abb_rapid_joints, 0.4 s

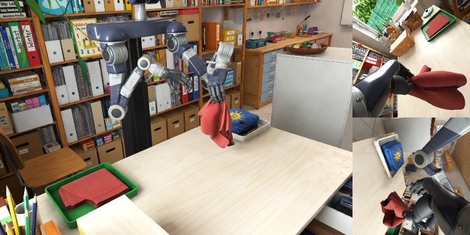R joints -7 0 -40 143 -3 -83 -62, 356 4 317, 76 -2 -64, 3 100 0, 59, tips 15 10 124, 21 84 125, 4 84 126, -13 85 122, -28 87 109. L joints 5 55 -27 80 50 -95 -45, 568 9 311, 17 3 -99, -18 98 0, 0, tips 15 -40 125, 23 -54 127, 2 -51 125, -13 -47 121, -27 -49 109. Torso joints 632. Base. Camera 1309 -902 717, -69 62 -38, 68 73 -5
T_ROB_R: MoveAbsJ [-6.7,-0.2,-39.7,142.9,-3.5,-82.8,-61.6], vmax, fine, tool0;
T_ROB_R: g_MoveTo 59.5;
T_ROB_R: Set_thumb [15.1,9.6,124.4];
T_ROB_R: Set_index [20.9,84.1,125.0];
T_ROB_R: Set_middle [4.3,84.1,125.6];
T_ROB_R: Set_ring [-12.7,85.0,121.9];
T_ROB_R: Set_little [-27.9,87.2,109.5];
T_ROB_L: MoveAbsJ [4.8,54.9,-27.2,80.4,49.8,-94.9,-44.8], vmax, fine, tool0;
T_ROB_L: g_MoveTo 0.0;
T_ROB_L: Set_thumb [15.3,-40.0,124.8];
T_ROB_L: Set_index [22.6,-53.9,126.7];
T_ROB_L: Set_middle [2.5,-50.6,125.3];
T_ROB_L: Set_ring [-12.7,-46.7,121.2];
T_ROB_L: Set_little [-27.1,-48.8,108.7];
Set_torso [631.9];
Set_base [0.0,0.0,0.0];

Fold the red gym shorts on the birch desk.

T_ROB_R: MoveAbsJ [-4.1,-4.6,-37.2,142.5,1.5,-77.5,-68.3], vmax, fine, tool0;
T_ROB_R: g_MoveTo 52.0;
T_ROB_R: Set_thumb [15.1,14.1,124.4];
T_ROB_R: Set_index [20.9,81.1,125.0];
T_ROB_R: Set_middle [4.3,81.6,125.6];
T_ROB_R: Set_ring [-12.7,82.5,121.9];
T_ROB_R: Set_little [-27.9,84.7,109.5];
T_ROB_L: MoveAbsJ [4.8,55.0,-27.2,80.4,49.9,-95.0,-44.8], vmax, fine, tool0;
T_ROB_L: Set_thumb [19.0,-73.5,107.4];
T_ROB_L: Set_index [18.7,-31.4,116.3];
T_ROB_L: Set_middle [4.3,-41.6,120.0];
T_ROB_L: Set_ring [-12.7,-46.5,121.1];
T_ROB_L: Set_little [-27.0,-48.7,108.7];
